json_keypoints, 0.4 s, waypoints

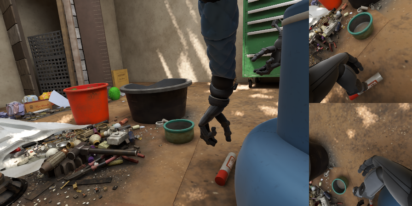R 523 -46 328, 11 91 -41, 24 -42 -88, 44, tips 17 16 123, 26 76 124, 6 77 125, -13 40 66. L 325 209 98, -25 -31 -92, -59 -70 40, 37, tips 17 -20 123, 26 -73 124, 6 -74 125, -13 -40 66. Camera -244 457 398, 97 -5 -24, -7 -99 -10
{"right": {"points": [509.9, -155.1, 376.6, 515.5, -32.8, 355.5, 530.5, -59.8, 299.7], "thumb": [16.6, 16.3, 123.1], "index": [26.2, 76.4, 124.4], "middle": [5.6, 76.9, 124.6], "ring": [-13.1, 40.4, 66.4]}, "left": {"points": [355.8, 246.1, 208.5, 308.6, 189.2, 109.8, 342.3, 229.2, 87.1], "thumb": [16.7, -20.0, 123.3], "index": [25.9, -73.1, 124.4], "middle": [5.6, -74.1, 124.7], "ring": [-13.1, -40.0, 66.3]}}

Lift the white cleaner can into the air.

{"right": {"points": [509.9, -154.7, 376.9, 515.3, -32.4, 355.4, 530.8, -59.9, 299.5], "thumb": [16.7, 16.0, 123.1], "index": [26.0, 76.6, 124.4], "middle": [5.6, 77.1, 124.6], "ring": [-13.0, 39.9, 66.3]}, "left": {"points": [337.6, 232.7, 166.9, 284.5, 184.4, 66.4, 319.8, 225.6, 44.9], "thumb": [16.7, -19.2, 123.3], "index": [25.6, -74.0, 124.3], "middle": [5.6, -75.1, 124.7], "ring": [-13.2, -40.0, 65.7]}}
